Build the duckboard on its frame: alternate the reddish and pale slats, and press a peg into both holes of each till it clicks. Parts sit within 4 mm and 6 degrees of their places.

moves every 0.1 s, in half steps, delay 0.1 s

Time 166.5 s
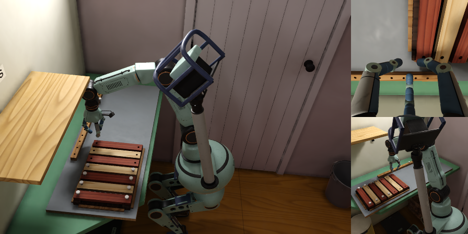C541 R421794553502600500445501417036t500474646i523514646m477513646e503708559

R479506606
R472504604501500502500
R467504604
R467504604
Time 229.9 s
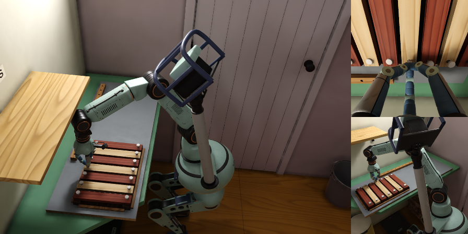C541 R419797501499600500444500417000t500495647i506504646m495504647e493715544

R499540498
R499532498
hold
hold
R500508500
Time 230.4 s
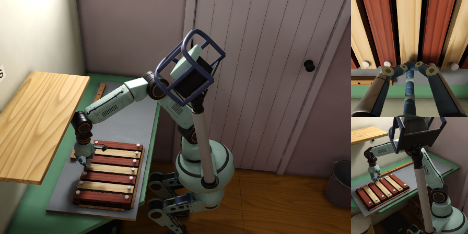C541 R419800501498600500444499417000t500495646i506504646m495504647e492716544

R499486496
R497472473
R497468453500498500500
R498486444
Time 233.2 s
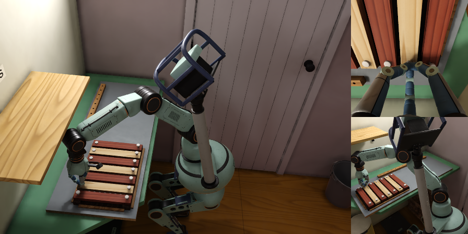C541 R418800475499600500445499417000t500495646i506504647m495504647e485726530

R498508501
R499486496
R497472473
R497468453500502500500
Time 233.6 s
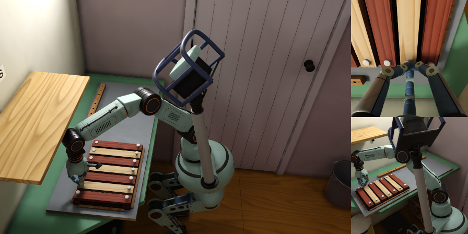C541 R417798474500600500445500417000t500495647i506504646m495504647e485726530

R496486442
R496504449
R498522469
R499534490
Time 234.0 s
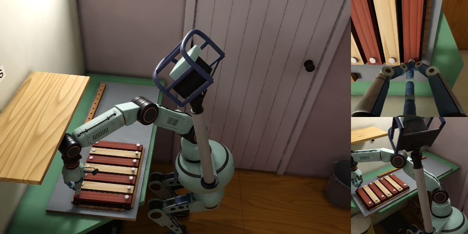C541 R417796463500600500444500417000t500495647i506504646m495504647e482733522

R500538500
R499540498t500512494i487492492m514491491
R499530498t500507497i492495496m509494495
hold
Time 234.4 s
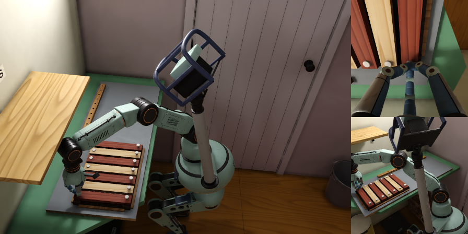C541 R417800463499600500444499417000t500495646i506505646m495505647e482734521

Rt500507497i491494495m510492494
Rt500508496i490493494m512492493
R499526498t500509496i489492494m513491492
R499508498t500510495i488492493m514490491
R503486497t500511495i487491492m515490490
R522472497t500512493i485491490m516489489
R546466499t500513492i484490489m516489488
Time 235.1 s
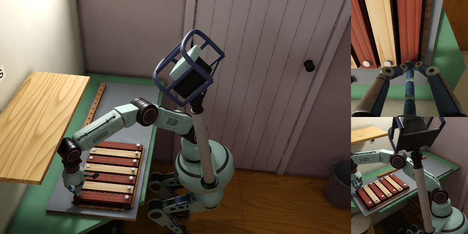C541 R417798462500600500444500417000t500495647i506504647m495505647e483732521

R570476496t500514492i483490489m517488488
R584486493t500514492i483489488m518488487
R592492492
R593496494
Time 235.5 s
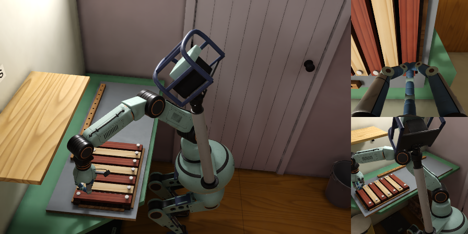C541 R433793461499600500444500417000t500495647i506504647m495504647e493721527

R593498494
R593498494t500509496i490494494m510493493
R591502495t500504498i496497498m505496497
R589504494t500504498
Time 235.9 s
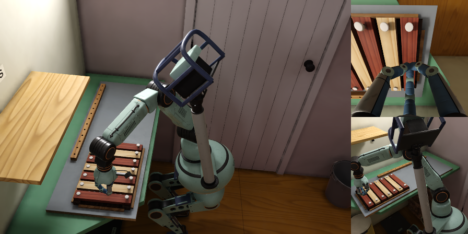C541 R451793460499600500444499417000t500495647i506504647m495505647e500715531

R572508495i495497497
R553514495t500504497m505496496
R528524497
R508534499i495498497
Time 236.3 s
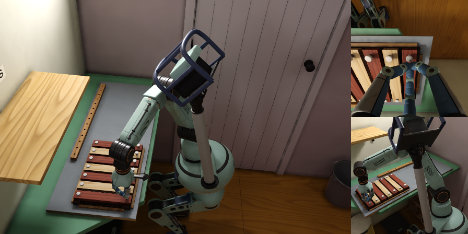C541 R468795459499600500444499417000t500494647i507504647m494505648e506711534

R500538500m505497497
R498538501t500509496i490494494m511493494
R498528501t500513493i484490490m517490489
Rt500514493i483489489m518489488
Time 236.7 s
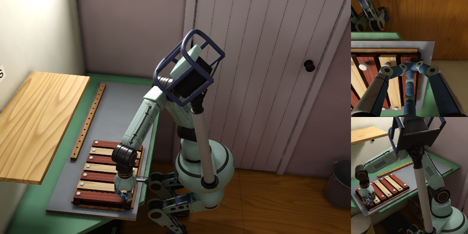C541 R469800459500600499444499417000t500495646i507505646m494505647e506711534

hold
Rm518488488
R497524499t500514493
R497506499
R497486503
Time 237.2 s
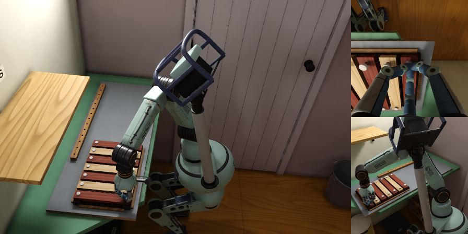C541 R469800459500600499444499417000t500496646i506505646m494505647e506711534

R500472525i483489489
R504468549t500513493i485490490m516489489
R503482558t500514492i483489489m518488487
R503502552500498500500
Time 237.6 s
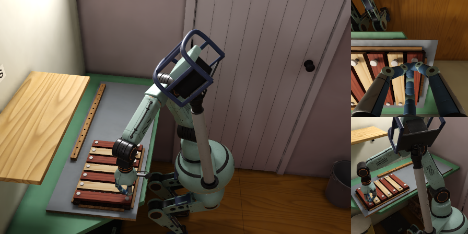C541 R469795464500600500444500417000t500495647i506505646m495505647e508709539

R502520531
R499532511
R498538501
R500538500
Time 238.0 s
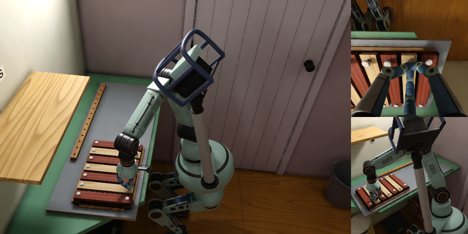C541 R470798472500600499445499417000t500495647i506505647m495505647e509707544

R500530500
hold
hold
R499506498
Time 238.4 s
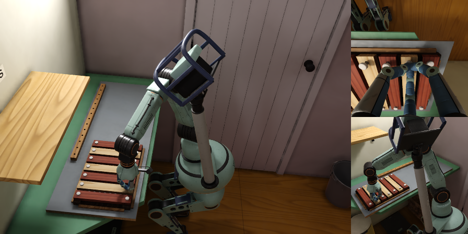C541 R470800472500600499445499417000t500496646i506505646m495505647e509707544

R499486503500500500500
R502472525
R506468549503500501500
R506482557
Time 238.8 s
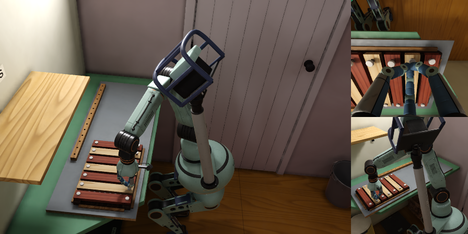C541 R470796475500600499445499417000t500495647i506505647m495505647e511706547

R504502551
R503520533
R501534510
R500538500
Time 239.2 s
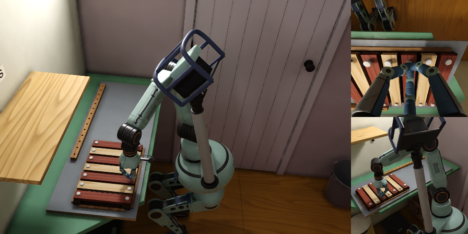C541 R471797484499600500445499417000t500495647i506505647m495505647e514704554

R499540498
R500530500m517488488
hold
Rm518488487
hold
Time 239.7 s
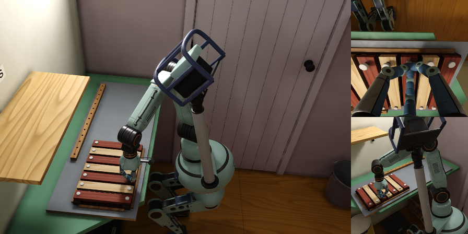C541 R471800484499600499445499417000t500496646i506505646m495505647e514704553

R499526498
R499506498
R499486503
R502472525500502500500
R506468549
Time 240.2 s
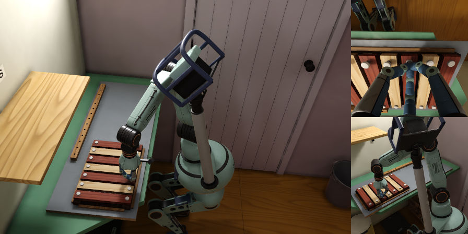C541 R470798485500600500445500417000t500495647i506505647m495505647e514704553

R504484558
R503502552
R502522531
R501534510
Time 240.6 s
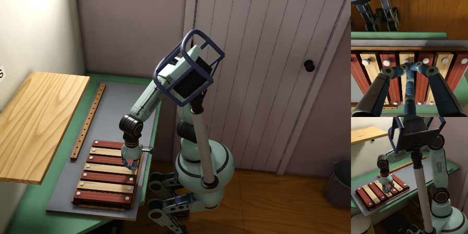C541 R472797497499600500444499417000t500495647i506505647m495505647e520702562

R500538500
R500536500
R500530500m517489488
R500530500m518488488
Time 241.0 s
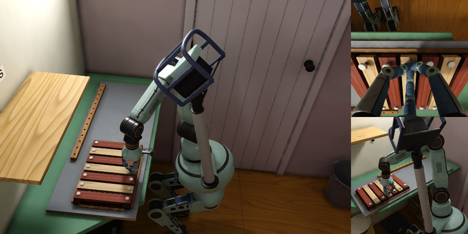C541 R472800497499600499444499417000t500496646i506505646m495505647e520702561

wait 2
R500506500m518487487
R499486504
R503472527500498500500
R504468549
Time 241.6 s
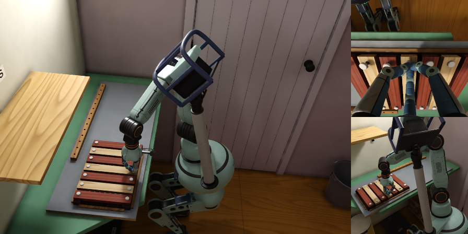C541 R471799497500600500444500417000t500495647i506505647m495505647e520702562

R504484558
R504504551
R502520531
R499532511502500499500
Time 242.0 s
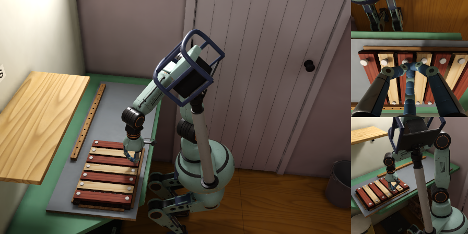C541 R472795509500600499445499417000t500495647i506504647m495505647e527701569

R498538501t500511494i486491491m515490490
R500540500t500514492i483489488m517488487
R502530499m517488488
Ri483489489
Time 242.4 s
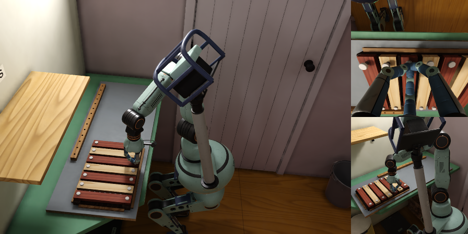C541 R472800510499600499445499417000t500496646i506505646m495505647e527701568

hold
hold
R499506498
R499486503
R502472525
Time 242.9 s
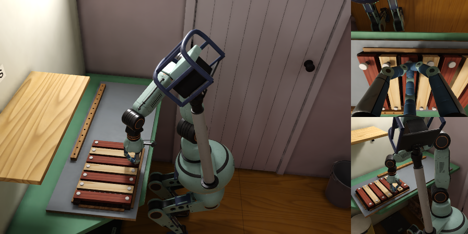C541 R472799510500600500445500417000t500495646i506504646m495505647e527701569

R506468549m518488487
R506484555
R504502549
R502520531
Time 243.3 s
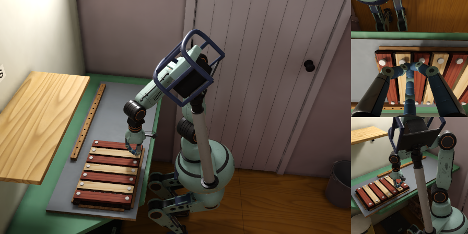C541 R473795520500600500445500417000t500495647i506504646m495505647e534701573

R501534510
R500538500
R500538500t500508496i490493494m510492493
R503530501t500506497i493495496m508493495
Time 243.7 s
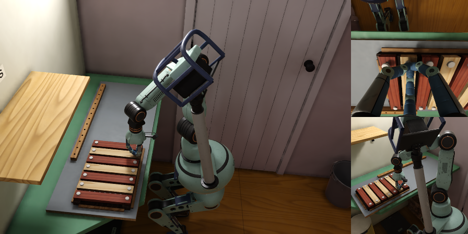C541 R473800523499600500445499417000t500496646i506505646m495505647e535701572

Rt500507497i491493495m510492494
Rt500507497i490492495m511491493
Rt500508496i489492494m512490492
R500526500t500509496i488491493m513490491
R500506500i487490492m514489490
R499486504t500510495i486490492m515488490
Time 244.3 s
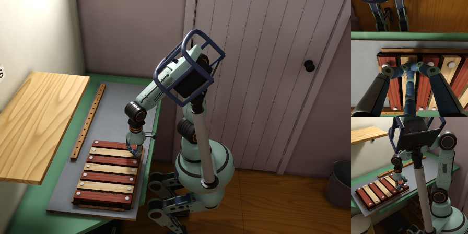C541 R473800523500600500445500417000t500497646i506506646m494506647e535701572

R502472525t500512494i484489491m516488489
R505468547t500513492i483489489m517488488
R504484558t500514492m518488487
R504502551
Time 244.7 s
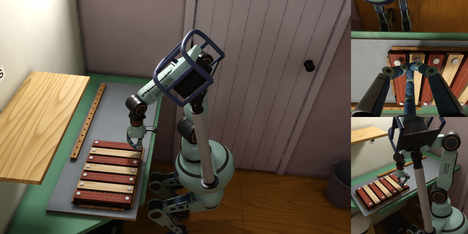C541 R474795530500600500445500417000t500495647i506504647m494505647e541701574

R502522531
R500534513
R501538502t500511494i486491491m515490490
R500538500t500514492i483489488m517488488
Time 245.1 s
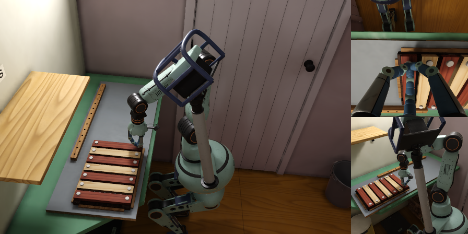C541 R474800536499600500445500417000t500496647i506504647m495505647e544700573

R500530500
R500530500
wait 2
R500508500t500509494i487492491m513490491
R500484500t500490500i504502498m495501498
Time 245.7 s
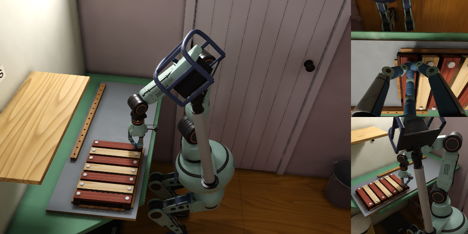C541 R474800536499600500445499417000t500496646i506504647m495505646e544701573

R503458501t500469501i524513500m475512500
R509436503t500467501i527515501m469517500
R524424509t500475500i526515501
R538416513t500486499i515509500
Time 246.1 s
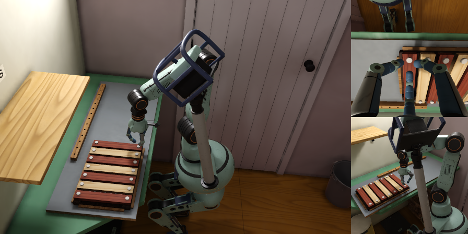C541 R475791536500600500445500417037t500471648i522513646m478513647e548701575

R543424515
R538442513500500500500m497501500
R527462510
R516478505
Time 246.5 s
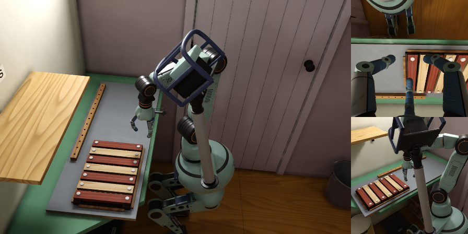C541 R483775539499600500445499417069t500457647i537521647m464521647e559704583

R507490502
R503496501
hold
hold
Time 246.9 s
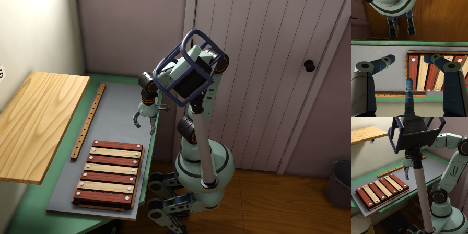C541 R486772540499600500445500417070t500457647i537521646m463521647e560705585

hold
hold
hold
hold
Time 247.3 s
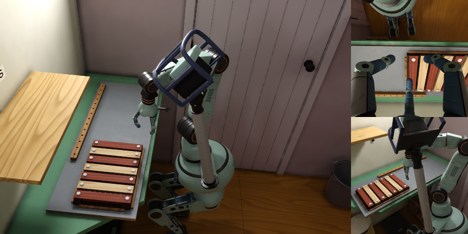C541 R486772540499600500445500417070t500457647i537521646m463521647e560705585

hold
hold
hold
hold
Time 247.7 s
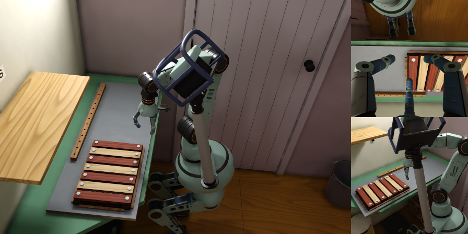C541 R486772540499600500445500417070t500457647i537521646m463521647e560705585

done
